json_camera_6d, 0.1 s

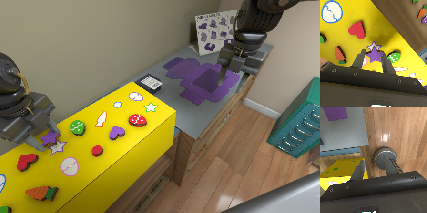R 226 -69 511, 0 68 73, 81 43 -40, 50. L -305 87 425, 0 68 73, 27 -70 66, 45. Base. Head -18 47. Camera 674, 0 -68 -73
{"right": {"position": [0.226, -0.069, 0.511], "rotation": [0.586, -0.592, 0.554, 0.810, 0.425, -0.403], "gripper": 0.050}, "left": {"position": [-0.305, 0.087, 0.425], "rotation": [-0.962, -0.200, 0.186, 0.273, -0.702, 0.658], "gripper": 0.045}, "base": [0.000, 0.000, 0.000], "head": [-0.316, 0.817]}

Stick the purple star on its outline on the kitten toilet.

{"right": {"position": [0.226, -0.069, 0.511], "rotation": [0.586, -0.592, 0.554, 0.810, 0.425, -0.403], "gripper": 0.050}, "left": {"position": [-0.306, 0.097, 0.435], "rotation": [-0.960, -0.205, 0.191, 0.281, -0.700, 0.657], "gripper": 0.039}, "base": [0.000, 0.000, 0.000], "head": [-0.316, 0.817]}
